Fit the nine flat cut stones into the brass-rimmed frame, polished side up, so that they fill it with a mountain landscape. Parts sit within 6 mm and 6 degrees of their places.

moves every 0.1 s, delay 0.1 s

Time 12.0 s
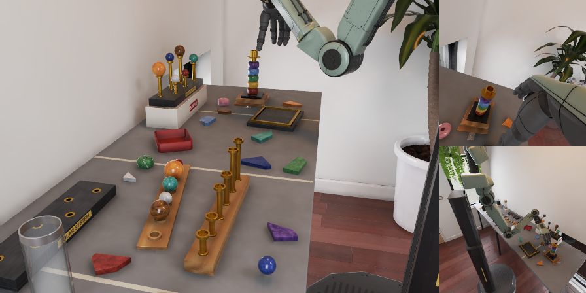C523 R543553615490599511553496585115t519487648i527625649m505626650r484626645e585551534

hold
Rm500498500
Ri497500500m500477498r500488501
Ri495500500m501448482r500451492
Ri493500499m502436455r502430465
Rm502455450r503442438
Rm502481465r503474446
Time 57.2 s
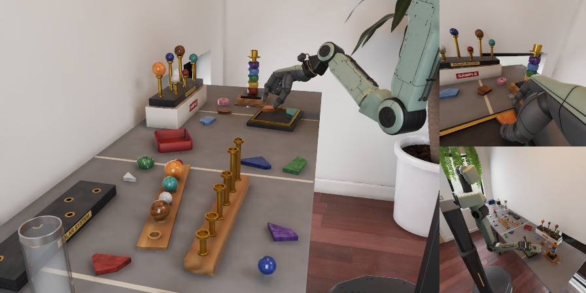C523 R546601600452586486453489588031t520521649i520590650m508552586r487550576e623585509

Rm500500502
Rr500499502
hold
R497499496497500499500
R492497488493500497500
R490497486493500496500
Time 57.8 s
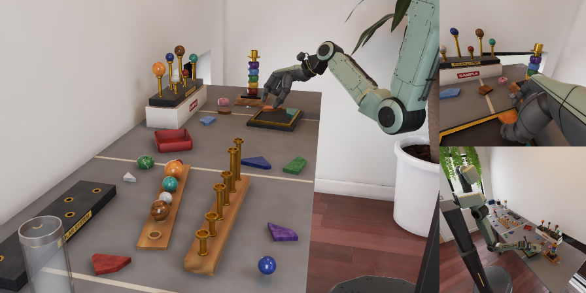C523 R545601598453586483453492588031t520521649i520591650m508552589r487548580e623585509

R492498490495500497500
R496501495497500499500
R499507498
R500510499
R500507500
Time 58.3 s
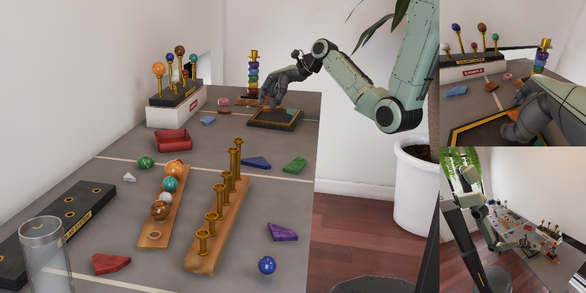C523 R542602594456587477453500588031t520521649i520591650m508552589r487548580e621585511

R502503499
R505501498
R505500498
R503500499
R500499500
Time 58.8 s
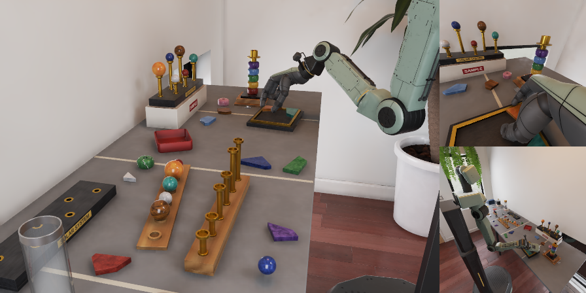C523 R544604594456587477453500588031t520521649i520591650m508552589r487548580e622585509

hold
R498496501
R499492500
R500488500
R500485500
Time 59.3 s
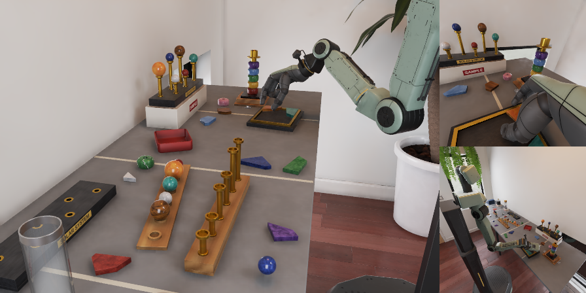C523 R543601594456587477453500588031t520521649i520591650m508552589r487548580e622585510

R500488500
R500494500
R500499500
hold
hold
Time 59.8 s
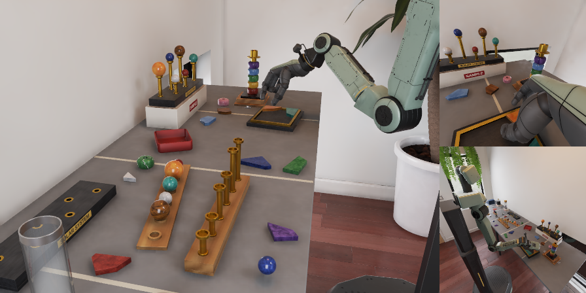C523 R543597594456587477453500588031t520521649i520591650m508552589r487548580e621585511

hold
R498491495t500496500i500504500
R494483488500499500500t500493500i500507500
R488486474500497500500
R482493460499496500500
R477498451499496500500
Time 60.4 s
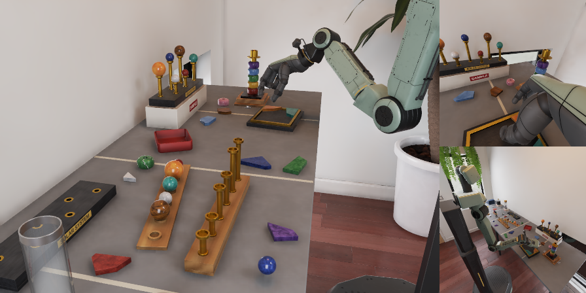C523 R541592588456587476452500588040t520515649i520597650m508552589r487548580e621585510

R475499446500495501500
R474499445500495501500
R475499445499495501500
R475500444499495501500
R475499445499495500500
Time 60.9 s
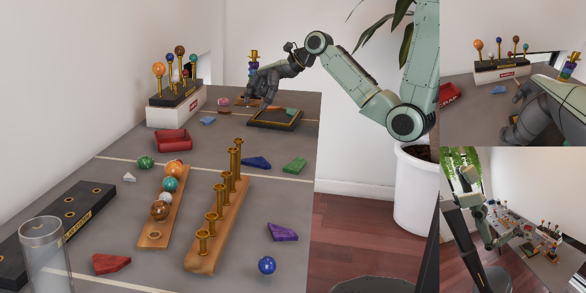C523 R527591558458587472444500583041t520514649i520597650m508552589r487548580e626586499

R475498446500495500500
R476499447500495501500
R476498447499495501500
R476497447499496500500
R475497446499496500500
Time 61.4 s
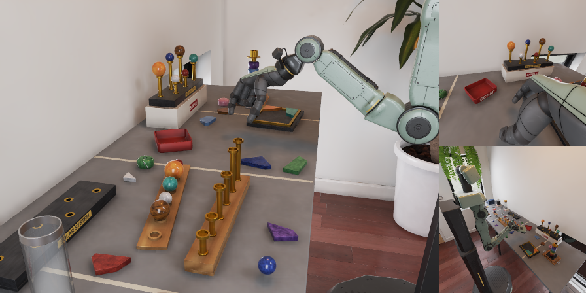C523 R514591528460587469438499578042t520514649i520597650m508552589r487548580e629586497

R475497445499496500500
R475497445500496500500
R475497445500495500500
R474497445500495500500
R474498444499496500500
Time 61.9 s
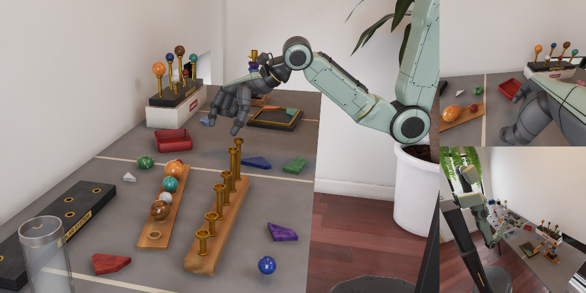C523 R501589497463587467432499573042t520514649i520597650m508552589r487548580e619586497

R475499444499496500500
R475499445500496500500
R474499445500495500500
R474500445499495501500
R474501446499496501500
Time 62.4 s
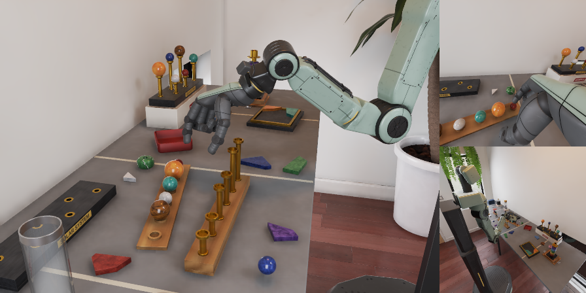C523 R487589465466587465427499568042t520514649i520597650m508552589r487548580e603583490

R474502446499496500500
R474504445499496500500
R474505445499495501500
R474506446499495501500
R474508447499496501500
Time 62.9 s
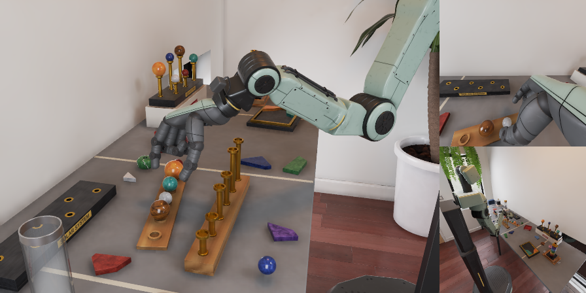C523 R473590434469587461421499562042t520514649i520597650m508552589r487548580e588575477

R474510449499496501500
R474511450499495501500
R476511454498496501500
R479512459498496501500
R481512465499497502500
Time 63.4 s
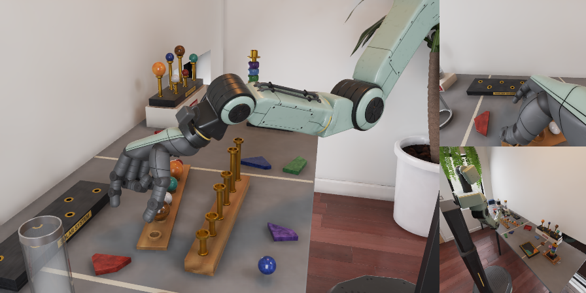C523 R459596405471586458417500555042t520514649i520597650m508552589r487548580e574563462

R484512471499497501500
R487512478499498501500
R491512487499499501500
R495509494
hold
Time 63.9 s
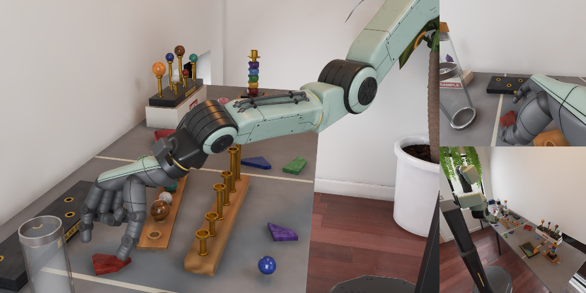C523 R451603389472585455414499551042t520514649i520597650m508552589r487548580e565551452

hold
hold
hold
hold
hold
R501504501
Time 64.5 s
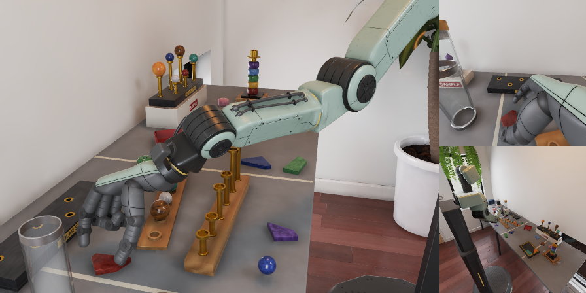C523 R451604389472585455414499551042t520514649i520597650m508552589r487548580e565550452

R502508502
R502510501
R501511500
R500510500
R500507500
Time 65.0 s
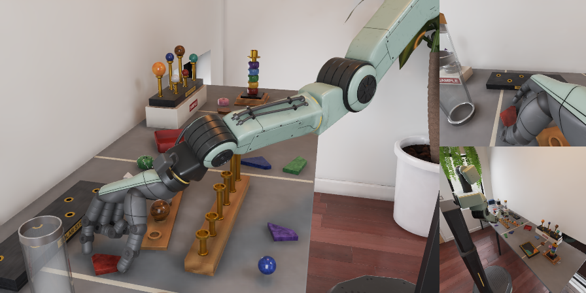C523 R452609389472585455414499551042t520514649i520597650m508552589r487548580e565550452

hold
Rt499500500
R500502500
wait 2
Rt499502500i500498500
Rt499506500i500495500
Rt499509500i499492500
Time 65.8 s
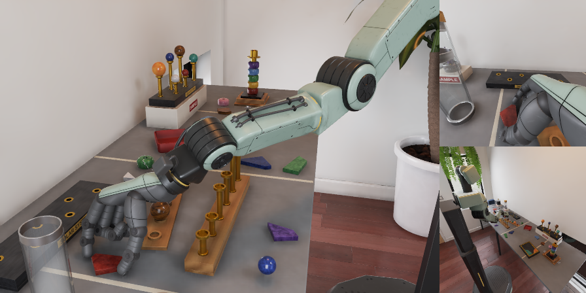C523 R451609389472585455414499551041t520514649i520596650m508552589r487548580e564550452

Rt499511500i499495500
Rt499504500i500496500
Rt499501499i501498500r500500499
Rt499504499i501493499m500500498r500501497
Rt499509499i501490499m500500496r500500496
Rt499510499r500500496
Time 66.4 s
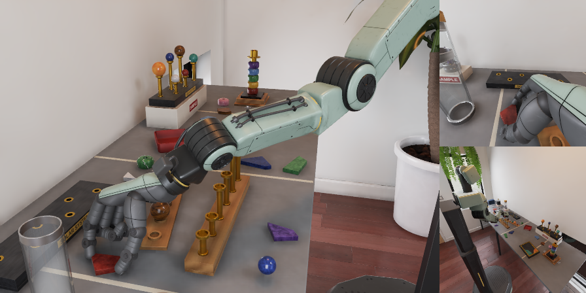C523 R451609389472585455414499551034t521519649i519590650m508552588r487549578e564550452

Rt499512499i501491499m500500496r500500497
Ri501490499m500500496r500500497
Rm500500496r500500497
Rm500500496r500501497
R500500501m500500496r500501497
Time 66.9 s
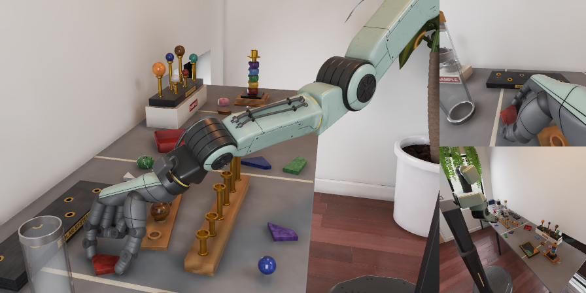C523 R451609389472585455414499551033t521519649i519589650m508552581r487549573e564550452

R501491503
R503481507500501500500m500501497r500501497
R508476515500503500500
R512478523501504500500
R514480528501505500500m500501499r500502499
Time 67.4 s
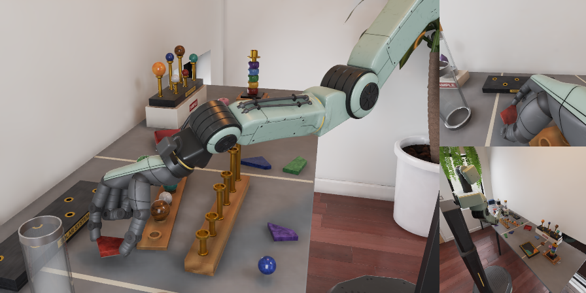C523 R454602394471585456416499554033t520520649i519590650m508553576r487550568e568554455

R517482535501506500500
R520483540501508500500
R522483545501509500500
R525484549501510499500
R526487552501511499500
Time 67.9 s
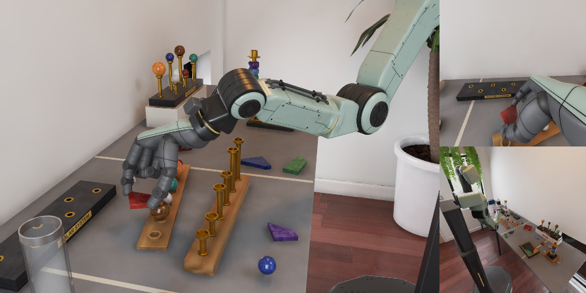C523 R464591416465585462424498565033t519520649i519590650m508554576r487552568e578567465

R526489553502511500500
R527492552502511500500
R527494552501512500500
R527496553501513500500t502511499
R527497553501513499500
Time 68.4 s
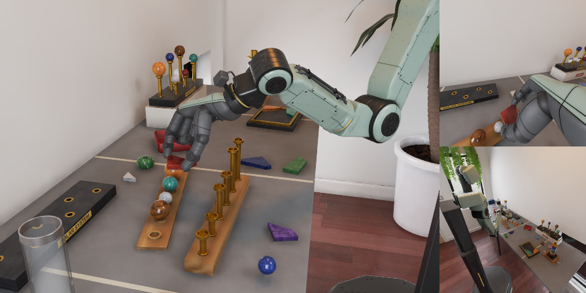C523 R479586445457586471440497580033t519520649i519590650m508554576r487552568e591577476

R527499553501513499500
R528501552501513500500
R528502552501513500500
R528502552501513500500
R528503553502514500500
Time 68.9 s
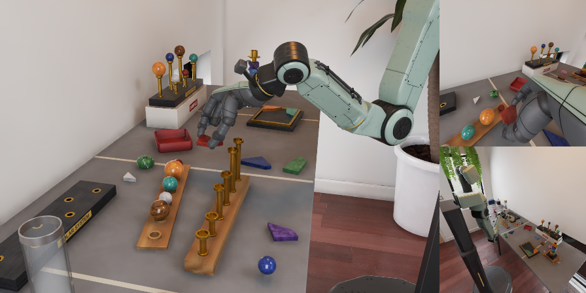C523 R494586474452586483460496592033t521520649i519590650m508554576r487552568e604583487

R527504552502514500500
R527505552501513500500
R527505552501513501500
R528505552501513501500
R528505552501513500500
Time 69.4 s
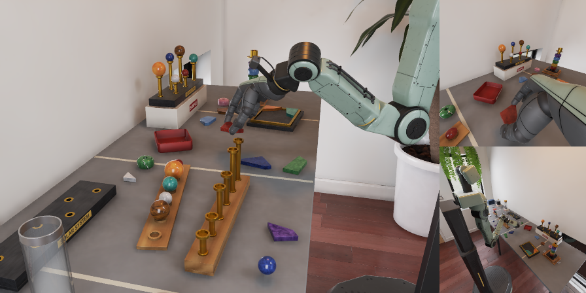C523 R509588503448585496483495598033t521520649i519590650m508554576r487552568e618585495

R527505552502514500500
R527506552502514500500
R528506552501513500500
R528506551501513500500
R528506552502513500500
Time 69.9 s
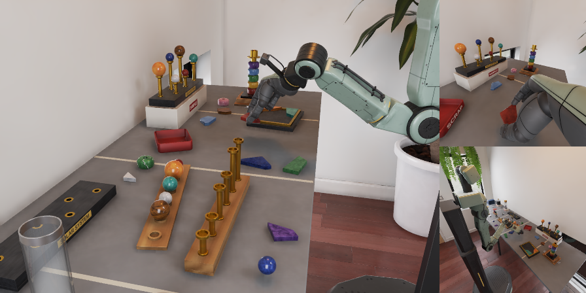C523 R524591533448585509507494600033t521520649i519590650m508554576r487552568e631586498

R528505552502513500500
R527505552502512500500
R527506552502512500500
R528506552502512500500
R528506551502512500500
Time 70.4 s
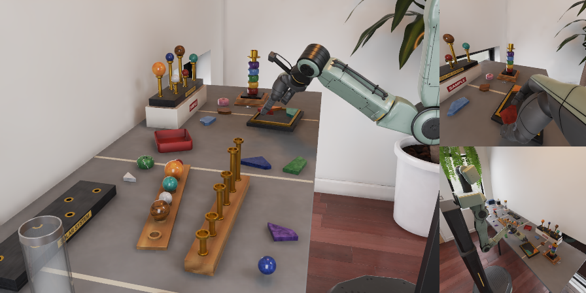C523 R539594562451585521529493595033t521520649i519590650m508554576r487552568e636586495

R526506548502511500500
R523506544502510499500
R519506537501509499500
R516506530501507500500
R512507522502505500500
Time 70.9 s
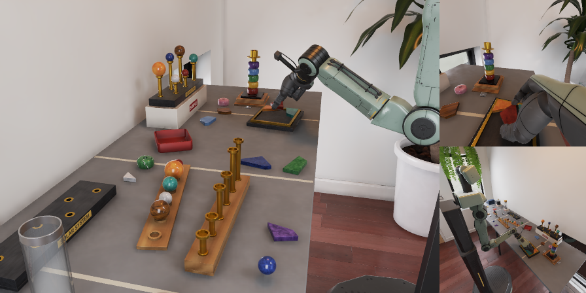C523 R552598585456585530545492589033t521520649i519590650m508554576r487552568e633586494

R507507515
R503504507501502500500
R501502502
hold
hold
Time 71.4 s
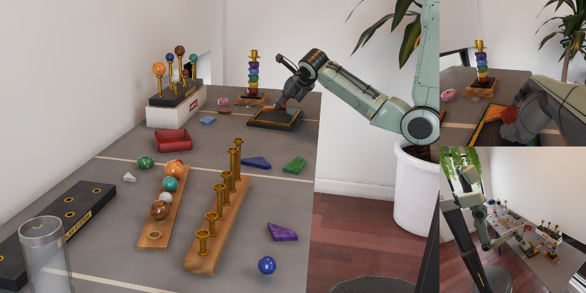C523 R555600591457584533549491587033t521520649i519590650m508554576r487552568e632586494

hold
R500503501
R500506502
R500509501
R500510500
R500507500
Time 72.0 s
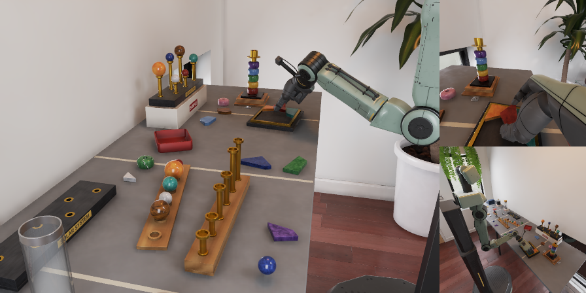C523 R555603591457584533549491587033t521520649i519590650m508554576r487552568e633586494

R501504500
hold
R502501500
R502501500
hold
